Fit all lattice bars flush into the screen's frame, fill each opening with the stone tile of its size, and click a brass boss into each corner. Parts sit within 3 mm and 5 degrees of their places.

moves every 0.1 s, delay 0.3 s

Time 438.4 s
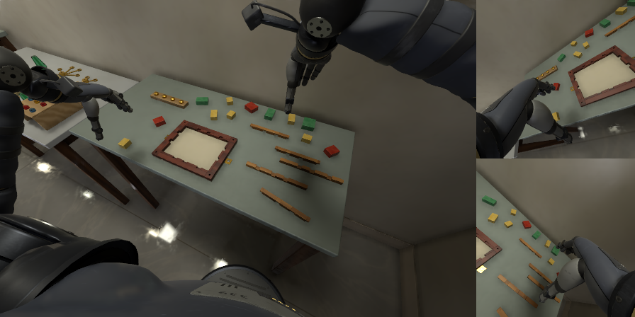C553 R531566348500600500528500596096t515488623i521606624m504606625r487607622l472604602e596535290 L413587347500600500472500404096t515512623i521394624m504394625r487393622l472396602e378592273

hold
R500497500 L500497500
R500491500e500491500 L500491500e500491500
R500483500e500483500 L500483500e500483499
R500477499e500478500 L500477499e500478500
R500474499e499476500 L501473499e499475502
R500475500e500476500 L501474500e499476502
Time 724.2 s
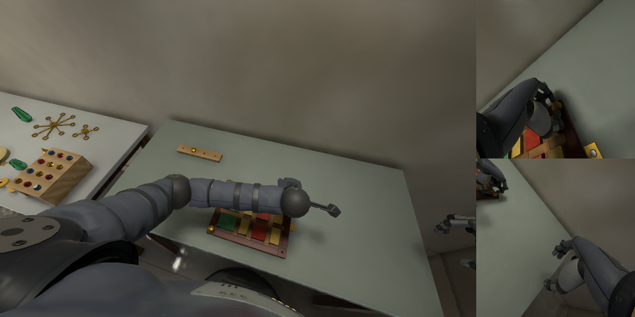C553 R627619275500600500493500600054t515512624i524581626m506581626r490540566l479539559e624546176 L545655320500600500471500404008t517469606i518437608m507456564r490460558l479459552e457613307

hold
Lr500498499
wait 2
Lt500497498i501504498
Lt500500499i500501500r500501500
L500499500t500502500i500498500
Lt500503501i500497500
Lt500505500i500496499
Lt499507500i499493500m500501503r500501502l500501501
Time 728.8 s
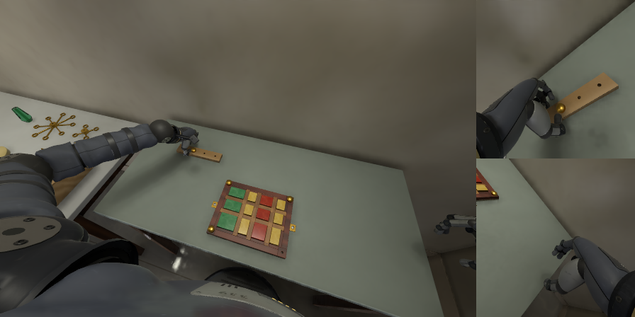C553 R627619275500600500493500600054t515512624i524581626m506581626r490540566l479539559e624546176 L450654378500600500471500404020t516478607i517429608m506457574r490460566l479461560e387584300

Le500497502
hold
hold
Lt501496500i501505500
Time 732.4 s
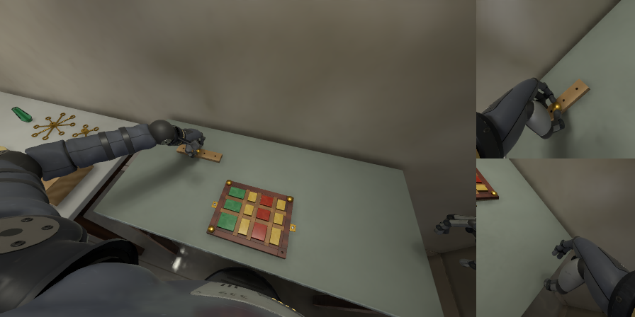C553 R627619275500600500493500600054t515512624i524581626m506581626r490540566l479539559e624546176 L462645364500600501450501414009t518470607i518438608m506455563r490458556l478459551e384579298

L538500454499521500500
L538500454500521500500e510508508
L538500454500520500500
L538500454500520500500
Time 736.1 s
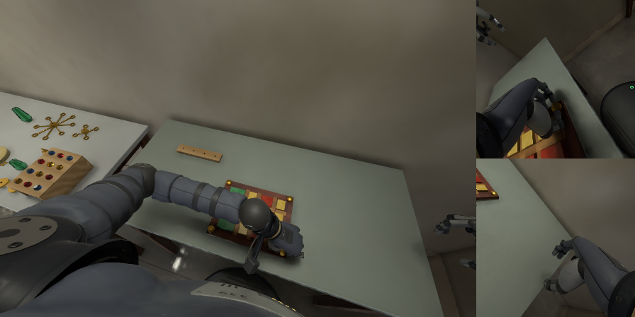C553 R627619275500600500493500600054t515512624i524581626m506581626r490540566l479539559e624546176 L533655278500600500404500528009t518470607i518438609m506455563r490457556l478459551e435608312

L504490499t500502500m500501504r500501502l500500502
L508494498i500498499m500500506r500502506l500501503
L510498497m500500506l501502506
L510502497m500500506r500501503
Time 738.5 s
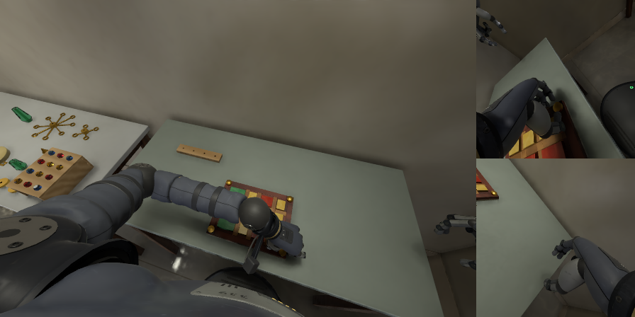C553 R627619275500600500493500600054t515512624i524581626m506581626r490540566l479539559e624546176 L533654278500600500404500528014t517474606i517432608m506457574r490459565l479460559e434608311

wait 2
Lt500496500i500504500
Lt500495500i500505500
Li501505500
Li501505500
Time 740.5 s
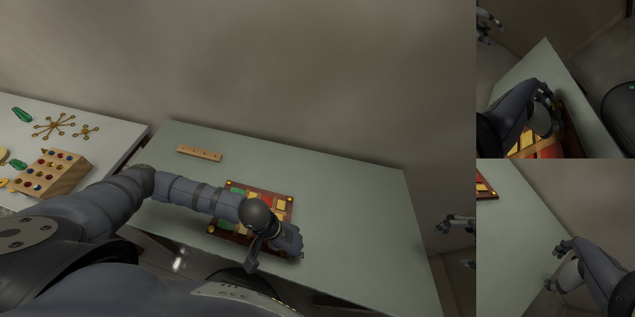C553 R627619275500600500493500600054t515512624i524581626m506581626r490540566l479539559e624546176 L533655278500600500404500528008t517469606i518437608m506456566r490459559l479460553e434608311

L500498500
hold
Lt500494497i501509496r500499499l500499499
Lt500493497m500500499
hold
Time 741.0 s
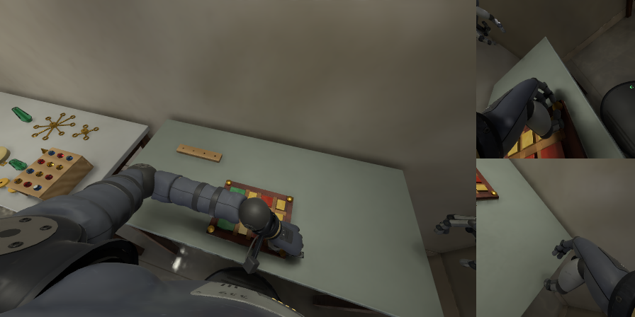C553 R627619275500600500493500600054t515512624i524581626m506581626r490540566l479539559e624546176 L533654278500600500404500528008t517469606i518438608m506455564r490458557l478459552e434608311

Lt500495498i501507497
L499499500t500498499i500502499
Lt500501500i500499500m500500501e500497503
Lt500503500i500498500
Lt500504501i500496500
Lt499507500i499493499m500500503r500501502l500501502
Lt499505499m500501506r500500504l500502504
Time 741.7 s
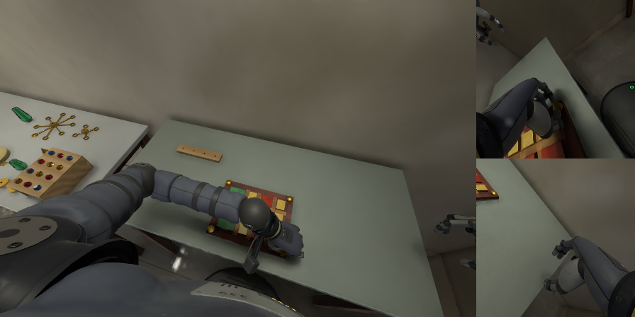C553 R627619275500600500493500600054t515512624i524581626m506581626r490540566l479539559e624546176 L533654278500600500404500528008t517469606i518437608m506456564r490457557l478458551e434608312

Lt500503499m500500506r500501504l500501503
L500499500m500500506r500503504l501502503
L500493500m500500504r500502504l501502503
L500485500r500502503
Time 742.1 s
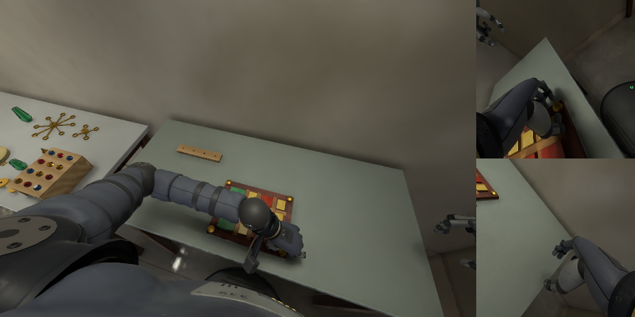C553 R627619275500600500493500600054t515512624i524581626m506581626r490540566l479539559e624546176 L533654278500600500404500528018t517476606i517430608m506456569r490458560l478460555e434607312

L499475500m500500502r500500502l500500502
L495466502m500500501r500500502
L482462510l500500501
L468464519l500500501
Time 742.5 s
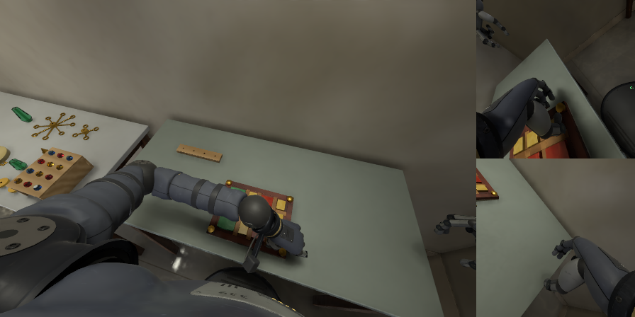C553 R627619275500600500493500600054t515512624i524581626m506581626r490540566l479539559e624546176 L533648278501600500404501528019t517476606i517430608m506456574r490461564l479462558e435605314

L456473526r500499501l500500501
L449482529
L446489531
L446493531
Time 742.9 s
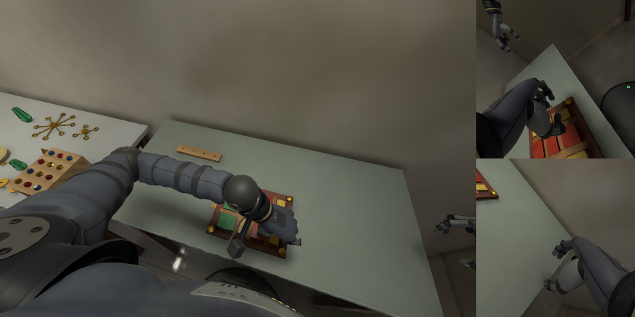C553 R627619275500600500493500600054t515512624i524581626m506581626r490540566l479539559e624546176 L520633285501600500404501528019t517476606i517430608m506456574r490460566l478461559e422595318

L447494531
L447494532
L446494532
L445494532
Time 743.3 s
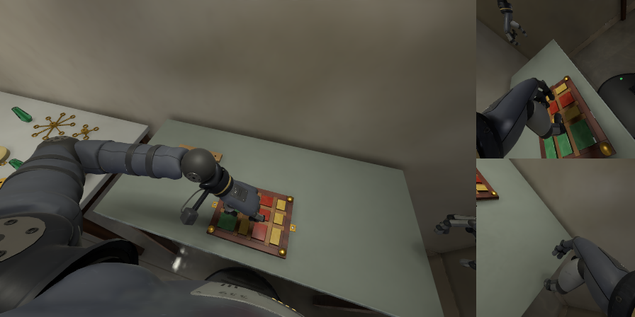C553 R627619275500600500493500600054t515512624i524581626m506581626r490540566l479539559e624546176 L497629299501600500404501528019t517476606i517430608m506456574r490460566l478461559e395580310

L446494531
L449494530
L454494527
L459495524
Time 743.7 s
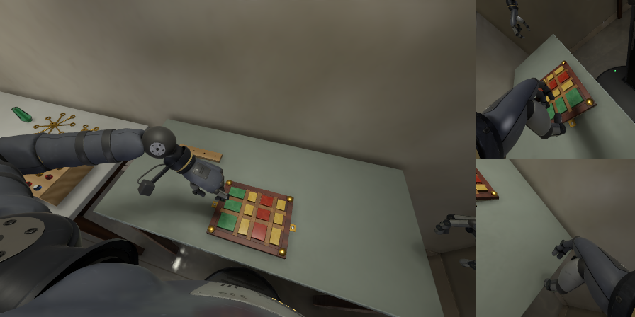C553 R627619275500600500493500600054t515512624i524581626m506581626r490540566l479539559e624546176 L473626312501600500404501528019t517476606i517430608m506456574r490460566l478461559e378566295

L466496519
L474497515
L486499508
L496500503
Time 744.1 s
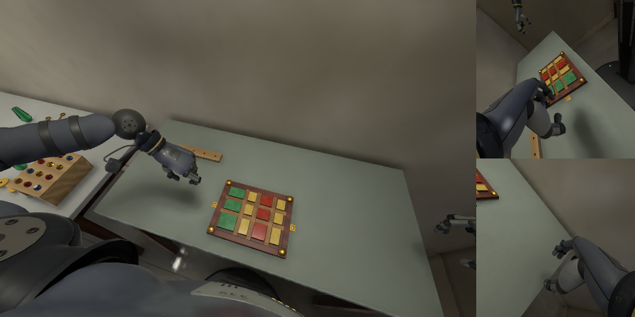C553 R627619275500600500493500600054t515512624i524581626m506581626r490540566l479539559e624546176 L455624323501600500404501528019t517476606i517430608m506456574r490460566l478461559e372559286

hold
hold
hold
hold
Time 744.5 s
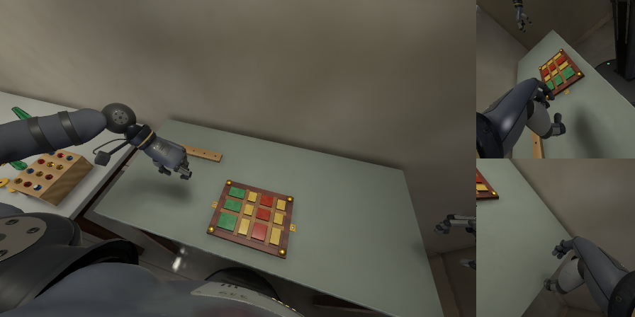C553 R627619275500600500493500600054t515512624i524581626m506581626r490540566l479539559e624546176 L452624325501600500404501528019t517476606i517430608m506456574r490460566l478461559e371558285

hold
hold
hold
hold
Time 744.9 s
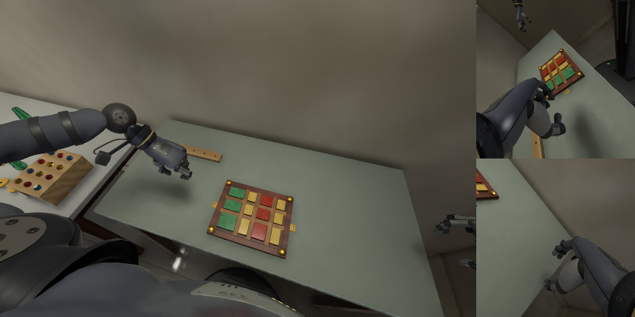C553 R627619275500600500493500600054t515512624i524581626m506581626r490540566l479539559e624546176 L452624325501600500404500528019t517476606i517430608m506456574r490460566l478461559e371558285

hold
hold
hold
hold
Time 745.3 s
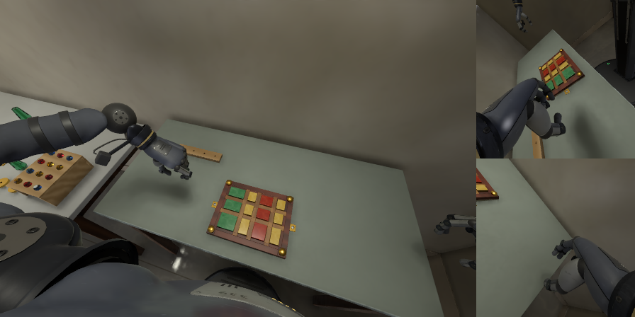C553 R627619275500600500493500600054t515512624i524581626m506581626r490540566l479539559e624546176 L452624325500600500404500528019t517476606i517430608m506456574r490460566l478461559e371558285

done
